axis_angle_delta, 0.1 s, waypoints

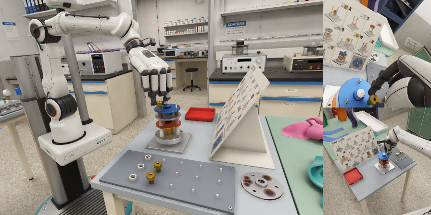R 612 142 178, 0 0 -100, 99 -13 0, 0, tips 9 52 176, 35 82 179, 10 63 99, -14 58 89, -31 58 79. Base. Camera 1050 -327 373, -64 70 -33, 75 65 -7

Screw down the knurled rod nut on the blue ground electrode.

position: 0.0 0.0 0.0; rotation: 0.79 0.58 -0.18 0.4; gripper: 0.1; thumb: 1.4 0.6 -0.3; index: -1.0 -0.7 -0.4; middle: 0.0 0.0 -0.1; ring: 0.0 0.0 0.0; little: 0.1 0.0 -0.1
base: 0.1 0.0 0.0
